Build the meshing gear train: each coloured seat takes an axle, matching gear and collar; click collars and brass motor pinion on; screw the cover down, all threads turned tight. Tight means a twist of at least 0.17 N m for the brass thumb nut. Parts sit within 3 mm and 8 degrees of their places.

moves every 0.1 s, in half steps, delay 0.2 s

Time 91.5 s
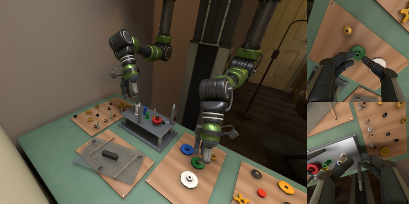C532 R477583390496600499440498580018t500482645i512517647m488517646e516548471 L548603328500600501486501401018t500518645i512484646m488484646e608549409

R464532558500550500500
R466534559500550500500
R468536560499550497500
R470540564499548497500
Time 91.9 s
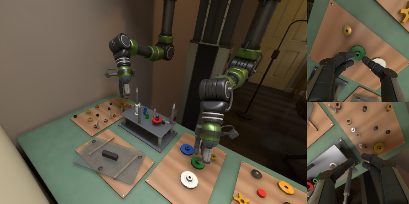C532 R469589399498600500468499595018t500482645i512517647m488517646e522549479 L548603328500600501486501401018t500518645i512484646m488484646e607549409

R472542565499548497500
R476546567500548500500
R477548565500546500500
R483548555500538500500
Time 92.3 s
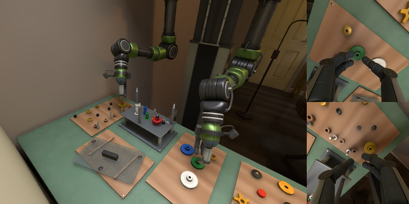C532 R465595410500600500495500600018t500482645i512517647m488517646e528548484 L548603328500600501486501401018t500518645i512484646m488484646e607549409

R489542540500528500500
R495528525500518500500
hold
hold
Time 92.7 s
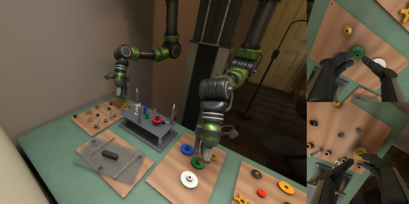C532 R462602416500600500512500599018t500482645i512517647m488517646e532547486 L548603328500600501486501401018t500518645i512484646m488484646e607549409

hold
hold
R502506501
R502516501499500502500
R502526501
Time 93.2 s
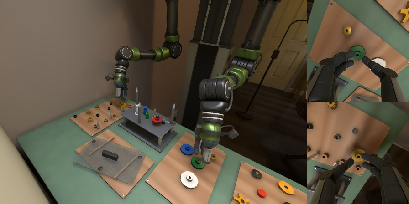C532 R462603417500600500515500599018t500482645i512517647m488517646e533547487 L548603328500600501486501401018t500518645i512484646m488484646e607549409

R501530503
R501526503
R501520503
R500512500
